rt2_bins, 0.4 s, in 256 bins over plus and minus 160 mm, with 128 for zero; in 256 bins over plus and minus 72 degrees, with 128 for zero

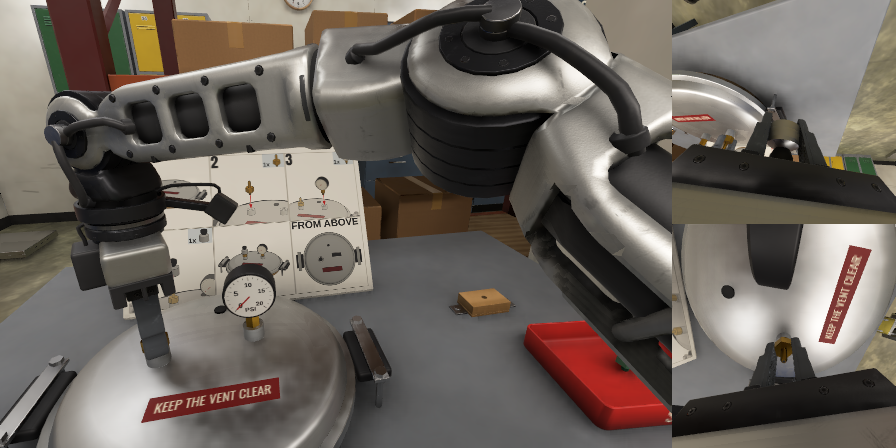R 454 84 101, 0 1 -100, -94 -33 0, 21. L 360 265 120, 44 -24 -87, 48 88 0, 33. Base. Head -15 21. Camera 130 -25 334, 90 -25 -35, -27 -96 0

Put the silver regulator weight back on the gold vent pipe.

0 128 128 128 128 128 128 175 128 128 128 128 128 128 255 128 128 128 128 128
